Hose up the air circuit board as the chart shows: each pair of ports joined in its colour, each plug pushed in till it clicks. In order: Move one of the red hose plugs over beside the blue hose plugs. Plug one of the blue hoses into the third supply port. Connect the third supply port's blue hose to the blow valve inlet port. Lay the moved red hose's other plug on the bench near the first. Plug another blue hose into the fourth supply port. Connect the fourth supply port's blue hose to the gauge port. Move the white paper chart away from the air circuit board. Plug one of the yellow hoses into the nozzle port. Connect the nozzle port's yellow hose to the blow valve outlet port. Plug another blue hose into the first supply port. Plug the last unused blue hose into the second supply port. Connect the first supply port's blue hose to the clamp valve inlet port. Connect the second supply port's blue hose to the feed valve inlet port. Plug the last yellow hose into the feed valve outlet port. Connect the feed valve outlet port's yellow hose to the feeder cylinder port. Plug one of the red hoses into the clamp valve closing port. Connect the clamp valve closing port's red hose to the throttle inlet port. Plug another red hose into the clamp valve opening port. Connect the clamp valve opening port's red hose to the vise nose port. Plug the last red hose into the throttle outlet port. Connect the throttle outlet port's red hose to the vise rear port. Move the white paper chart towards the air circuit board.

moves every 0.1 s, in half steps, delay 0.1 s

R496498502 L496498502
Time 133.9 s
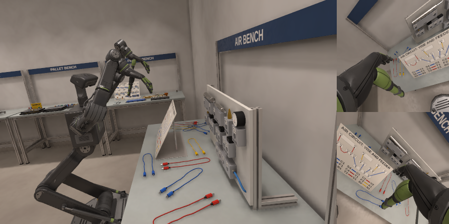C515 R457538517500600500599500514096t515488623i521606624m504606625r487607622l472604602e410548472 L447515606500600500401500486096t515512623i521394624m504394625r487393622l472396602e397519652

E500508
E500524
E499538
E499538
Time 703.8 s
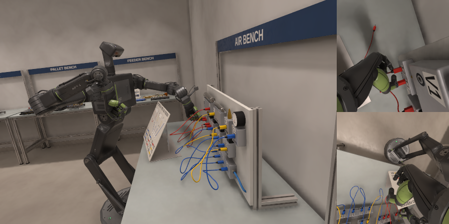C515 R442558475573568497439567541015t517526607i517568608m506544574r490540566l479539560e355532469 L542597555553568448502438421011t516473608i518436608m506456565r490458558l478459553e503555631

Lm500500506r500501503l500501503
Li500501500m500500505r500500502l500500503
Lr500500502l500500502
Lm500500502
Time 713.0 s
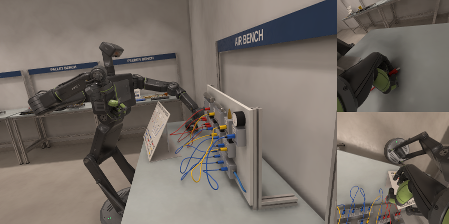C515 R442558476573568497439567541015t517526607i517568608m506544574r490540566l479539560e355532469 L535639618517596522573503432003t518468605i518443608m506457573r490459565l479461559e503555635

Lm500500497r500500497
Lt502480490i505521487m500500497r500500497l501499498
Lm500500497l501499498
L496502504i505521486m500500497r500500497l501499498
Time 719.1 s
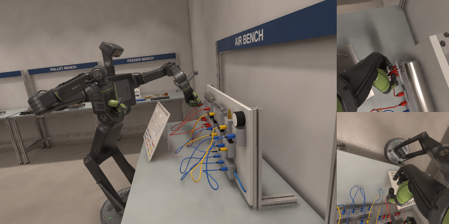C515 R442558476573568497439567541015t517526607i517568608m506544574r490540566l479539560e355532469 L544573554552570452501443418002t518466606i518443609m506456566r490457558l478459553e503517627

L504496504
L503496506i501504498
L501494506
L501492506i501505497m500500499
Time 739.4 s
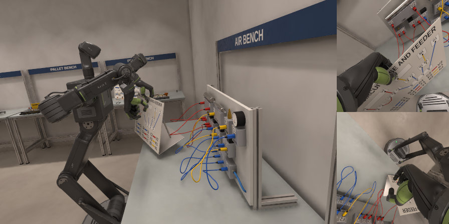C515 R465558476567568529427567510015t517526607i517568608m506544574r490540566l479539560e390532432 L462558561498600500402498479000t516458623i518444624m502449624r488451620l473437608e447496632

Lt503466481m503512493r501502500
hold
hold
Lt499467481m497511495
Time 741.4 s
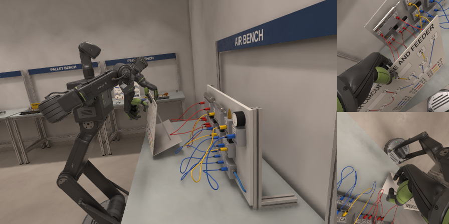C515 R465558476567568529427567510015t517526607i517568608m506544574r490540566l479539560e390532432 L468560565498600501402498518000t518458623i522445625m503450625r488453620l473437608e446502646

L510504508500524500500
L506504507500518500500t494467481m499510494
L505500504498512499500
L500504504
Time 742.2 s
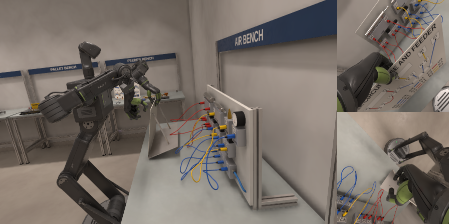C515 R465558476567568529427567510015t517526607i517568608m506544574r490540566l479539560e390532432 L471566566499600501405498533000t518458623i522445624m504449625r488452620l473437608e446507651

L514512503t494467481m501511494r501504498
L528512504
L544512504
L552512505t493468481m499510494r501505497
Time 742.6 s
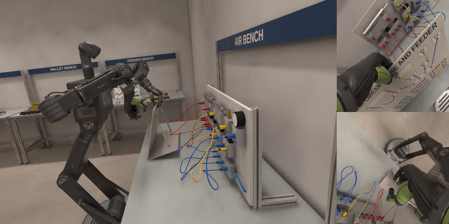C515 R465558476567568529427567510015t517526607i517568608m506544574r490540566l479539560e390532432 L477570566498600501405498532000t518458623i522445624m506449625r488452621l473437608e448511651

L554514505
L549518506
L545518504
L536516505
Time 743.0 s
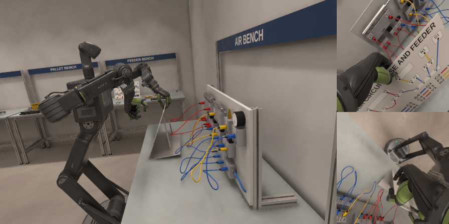C515 R465558476567568529427567510015t517526607i517568608m506544574r490540566l479539560e390532432 L488574567498600501405498532000t517458623i522444625m504449625r488451621l473437608e449515650

L528512504
L519508505
L509506504
L503502503
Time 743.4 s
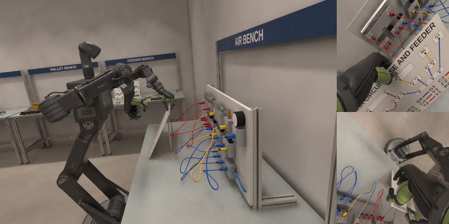C515 R465558476567568529427567510015t517526607i517568608m506544574r490540566l479539560e390532432 L493576567497600501405497532000t517458623i522444624m504449625r488451621l473437608e450517649

L501500503500502496500t493468482m500511494r501507496
hold
hold
Lm504512492r502508496
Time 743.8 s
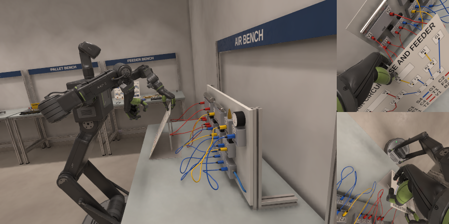C515 R465558476567568529427567510015t517526607i517568608m506544574r490540566l479539560e390532432 L493576567496600501405496532000t517458623i522444624m502450625r487452621l472437608e450517649

L499500504t496483492i498512495m503507496r501504498
Lt500499500i500500501m499500500r500499500
Lt500502500i500498500m499498500r500498500l500498500
Lt500504500i501496500m499496500r500495500l500496500
Lt498510500i501490499m498485499r499488500l498490501
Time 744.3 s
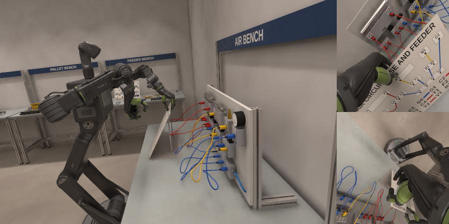C515 R465558476567568529427567510015t517526607i517568608m506544574r490540566l479539560e390532432 L494576567498600501406498533002t518461623i522441625m501448625r487449621l472435608e450517649

Lt497524500i500476500m499479501r498474501l498479501
Lt497524500i499481500m500480500r500478501l500484501
Lt498514500i499492500m502489500r500487500l502493499
Lt500503500i499501500m502494499r501495500l502503499
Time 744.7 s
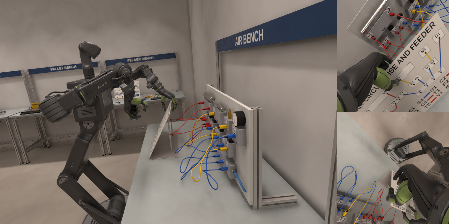C515 R465558476567568529427567510015t517526607i517568608m506544574r490540566l479539560e390532432 L494576567498600501406498533046t515485624i521421625m501426625r487425622l471417610e450517649

Lt500498501m503497500r501498500
Lr501498500
hold
L499494502
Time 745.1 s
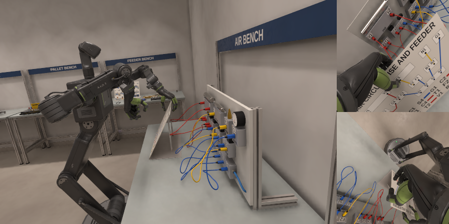C515 R465558476567568529427567510015t517526607i517568608m506544574r490540566l479539560e390532432 L494576567499600501406498533044t515483625i521423625m504423625r487423621l472421609e450517649

L504484501
L506472502
L508462501
L507452505e493470497
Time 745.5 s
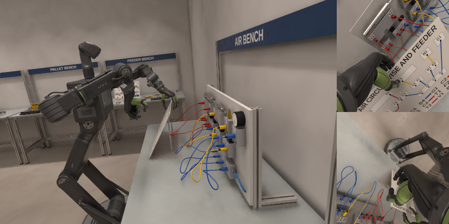C515 R465558476567568529427567510015t517526607i517568608m506544574r490540566l479539560e390532432 L495571567499600501406498533044t515483625i521423625m504423625r487423621l472421609e450515649

L502440511e488466504
L491430524
L475426542
L459430562
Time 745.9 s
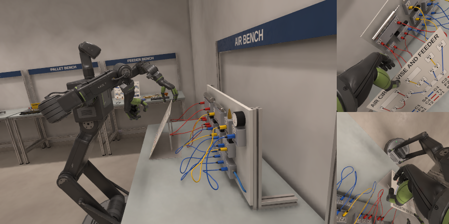C515 R465558476567568529427567510015t517526607i517568608m506544574r490540566l479539560e390532432 L494558572499600501406499533044t515483625i521423625m504423625r487423621l472421609e445508654

L447442576
L440456584
L436468589
L439478588
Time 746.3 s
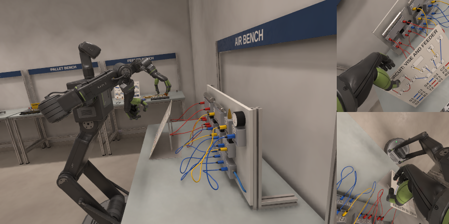C515 R465558476567568529427567510015t517526607i517568608m506544574r490540566l479539560e390532432 L482548589499600501406499533044t515483625i521423625m504423625r487423621l472421609e433506670

L445484582
L454492570
L464496555e449512543
L474498539
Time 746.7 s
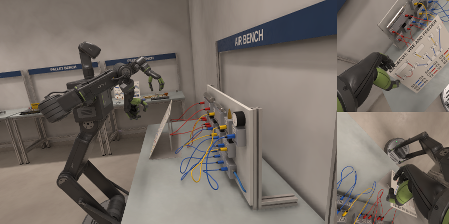C515 R465558476567568529427567510015t517526607i517568608m506544574r490540566l479539560e390532432 L472546604499600501406499533044t515483625i521423625m504423625r487423621l472421609e420509683

L483498523
L491498512
L496498505
hold
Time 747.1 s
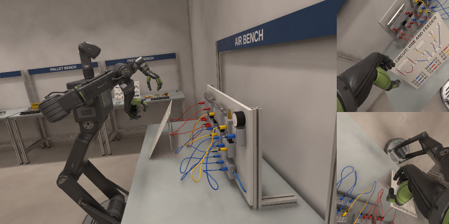C515 R465558476567568529427567510015t517526607i517568608m506544574r490540566l479539560e390532432 L470546607499600501406499533044t515483625i521423625m504423625r487423621l472421609e417510685

hold
E492497
E469490
E435480
E402470
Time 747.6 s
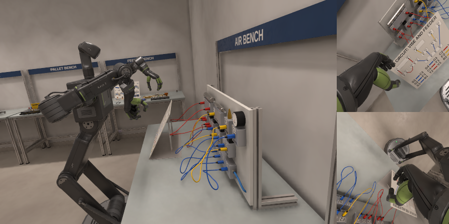C515 R465558476567568529427567510015t517526607i517568608m506544574r490540566l479539560e390532432 L470546607499600501406499533044t515483625i521423625m504423625r487423621l472421609e417510685

E379463
E371461
E380463
E406471
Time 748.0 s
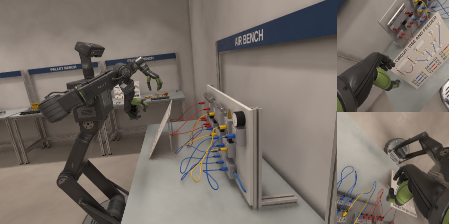C515 R465558476567568529427567510015t517526607i517568608m506544574r490540566l479539560e390532432 L470546607499600501406499533044t515483625i521423625m504423625r487423621l472421609e417510685

E442482
hold
hold
hold
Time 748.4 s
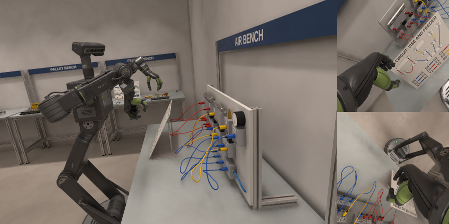C515 R465558476567568529427567510015t517526607i517568608m506544574r490540566l479539560e390532432 L470546607499600501406499533044t515483625i521423625m504423625r487423621l472421609e417510685

hold
hold
hold
hold
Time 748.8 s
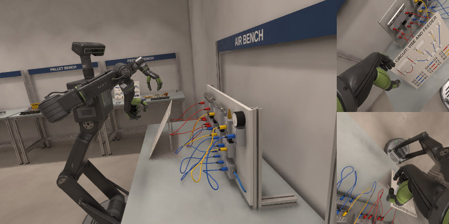C515 R465558476567568529427567510015t517526607i517568608m506544574r490540566l479539560e390532432 L470546607499600501406499533044t515483625i521423625m504423625r487423621l472421609e417510685

hold
hold
hold
hold
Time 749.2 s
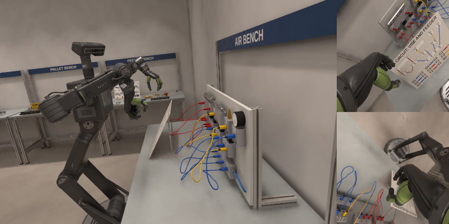C515 R465558476567568529427567510015t517526607i517568608m506544574r490540566l479539560e390532432 L470546607499600501406499533044t515483625i521423625m504423625r487423621l472421609e417510685

done
